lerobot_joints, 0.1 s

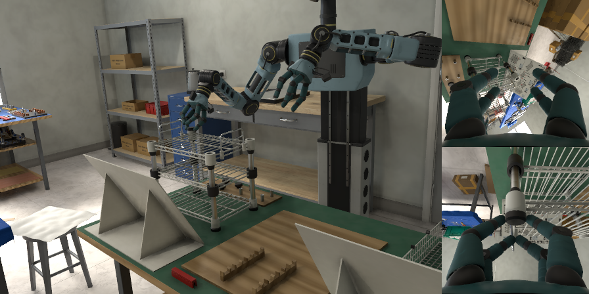R joints -2 32 16 123 33 -84 -83, 500 -382 289, 65 -2 -76, 4 100 0, 30, tips 18 -22 131, 19 24 131, -19 7 127, -19 -7 126. L joints 88 45 -78 109 68 -71 -109, 563 96 418, 55 -26 -79, 83 15 53, 54, tips 18 35 131, 19 -35 131, -19 -35 131, -19 35 131. Torso joints 826. Base. Camera 1654 733 627, -74 -62 -26, -62 78 -7
{"right_j1.pos": -1.7, "right_j2.pos": 32.0, "right_j3.pos": 16.2, "right_j4.pos": 123.1, "right_j5.pos": 33.4, "right_j6.pos": -84.0, "right_j7.pos": -82.9, "right_grip.pos": 27, "right_thumb_x.pos": 18.5, "right_thumb_y.pos": -22.2, "right_thumb_z.pos": 131.2, "right_index_x.pos": 18.6, "right_index_y.pos": 24.0, "right_index_z.pos": 131.3, "right_middle_x.pos": -18.6, "right_middle_y.pos": 7.1, "right_middle_z.pos": 126.6, "right_ring_x.pos": -18.6, "right_ring_y.pos": -7.2, "right_ring_z.pos": 126.4, "left_j1.pos": 88.5, "left_j2.pos": 45.2, "left_j3.pos": -77.9, "left_j4.pos": 109.4, "left_j5.pos": 68.4, "left_j6.pos": -71.4, "left_j7.pos": -109.5, "left_grip.pos": 48, "left_thumb_x.pos": 18.2, "left_thumb_y.pos": 35.0, "left_thumb_z.pos": 131.4, "left_index_x.pos": 18.6, "left_index_y.pos": -35.1, "left_index_z.pos": 131.0, "left_middle_x.pos": -18.6, "left_middle_y.pos": -35.1, "left_middle_z.pos": 130.9, "left_ring_x.pos": -18.6, "left_ring_y.pos": 35.3, "left_ring_z.pos": 131.3, "t1.pos": 826.3, "forward.pos": 0.0, "left.pos": 0.0, "turn_left.pos": 0.0}

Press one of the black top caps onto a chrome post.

{"right_j1.pos": -1.4, "right_j2.pos": 32.2, "right_j3.pos": 16.2, "right_j4.pos": 123.1, "right_j5.pos": 33.6, "right_j6.pos": -84.4, "right_j7.pos": -82.8, "right_grip.pos": 36, "right_thumb_x.pos": 18.4, "right_thumb_y.pos": -29.2, "right_thumb_z.pos": 131.2, "right_index_x.pos": 18.6, "right_index_y.pos": 31.0, "right_index_z.pos": 131.3, "right_middle_x.pos": -18.6, "right_middle_y.pos": 20.1, "right_middle_z.pos": 128.6, "right_ring_x.pos": -18.6, "right_ring_y.pos": -20.2, "right_ring_z.pos": 128.4, "left_j1.pos": 88.4, "left_j2.pos": 45.2, "left_j3.pos": -77.9, "left_j4.pos": 109.4, "left_j5.pos": 68.4, "left_j6.pos": -71.3, "left_j7.pos": -109.5, "left_grip.pos": 48, "left_thumb_x.pos": 18.2, "left_thumb_y.pos": 35.0, "left_thumb_z.pos": 131.4, "left_index_x.pos": 18.6, "left_index_y.pos": -35.0, "left_index_z.pos": 131.2, "left_middle_x.pos": -18.6, "left_middle_y.pos": -35.1, "left_middle_z.pos": 130.8, "left_ring_x.pos": -18.6, "left_ring_y.pos": 35.5, "left_ring_z.pos": 131.5, "t1.pos": 826.4, "forward.pos": 0.2, "left.pos": -0.2, "turn_left.pos": 0.0}
